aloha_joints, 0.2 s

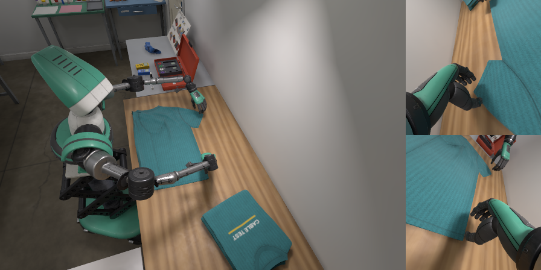R joints -65 129 57 75 142 -56 -79, 583 -254 65, 6 -1 -100, 18 98 0, 44, tips 15 18 125, 21 76 125, 4 76 125, -12 77 122, -27 79 109. L joints 81 33 -61 51 94 -69 -61, 680 214 65, 10 4 -99, -37 93 0, 48, tips 15 -15 125, 21 -78 126, 4 -78 125, -12 -79 122, -27 -81 110. Torso joints 202. Base. Camera 321 -899 1100, 23 63 -74, 95 -31 4
[1.422, 0.574, -1.057, 0.897, 1.640, -1.210, -1.063, 0.50, 0.015, -0.015, 0.125, 0.021, -0.078, 0.126, 0.004, -0.078, 0.125, -0.012, -0.079, 0.122, -0.027, -0.081, 0.110, -1.135, 2.246, 0.996, 1.315, 2.485, -0.969, -1.376, 0.46, 0.015, 0.018, 0.125, 0.021, 0.076, 0.125, 0.004, 0.076, 0.125, -0.012, 0.077, 0.122, -0.027, 0.079, 0.109, 0.202, 0.000, 0.000, 0.000]

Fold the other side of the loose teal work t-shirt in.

[1.422, 0.572, -1.057, 0.893, 1.639, -1.209, -1.063, 0.50, 0.015, -0.015, 0.125, 0.021, -0.079, 0.126, 0.004, -0.079, 0.125, -0.012, -0.080, 0.122, -0.027, -0.081, 0.110, -1.136, 2.247, 0.996, 1.316, 2.485, -0.968, -1.376, 0.45, 0.015, 0.018, 0.125, 0.021, 0.076, 0.125, 0.004, 0.076, 0.125, -0.012, 0.077, 0.122, -0.027, 0.079, 0.109, 0.202, 0.000, 0.000, 0.000]
